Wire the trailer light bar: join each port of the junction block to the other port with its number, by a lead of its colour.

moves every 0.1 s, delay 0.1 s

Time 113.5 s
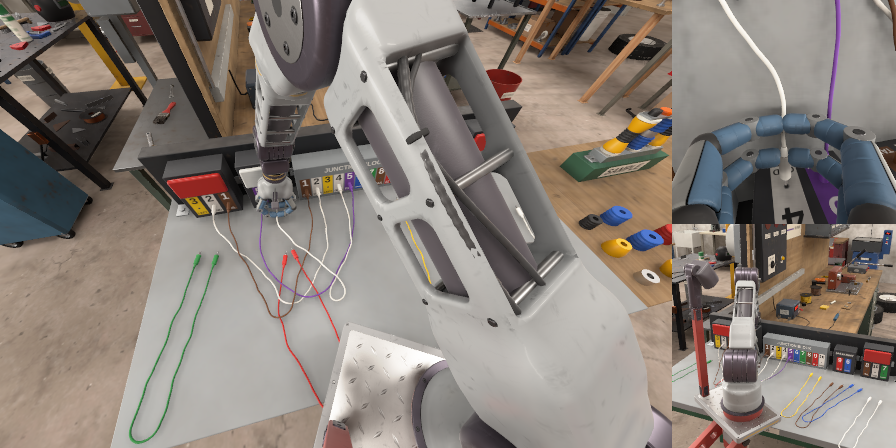C555 R449642364483598497403482481000t518493630i518506630m482510629r482489629e498513312 E516555

R499499505
R499500505
R499499504
hold
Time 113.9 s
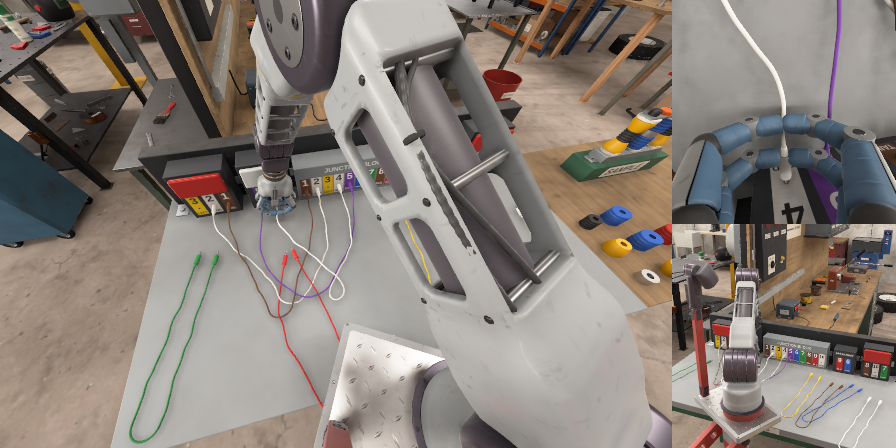C555 R449642365483598497403482481000t518493630i518506630m482510629r482489629e498514313 E516555

hold
hold
R499500504502500500500
R498500506503501500500
R498500508504501501500
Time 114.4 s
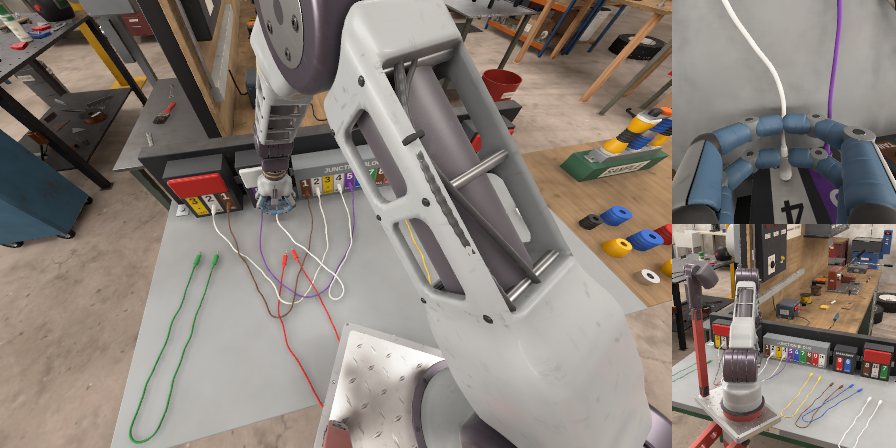C555 R448642366483598498403483481000t518493630i518506630m482510629r482489629e497514313 E516555

R498499509505501501500
R498498510505501501500
R498499508503501501500
hold
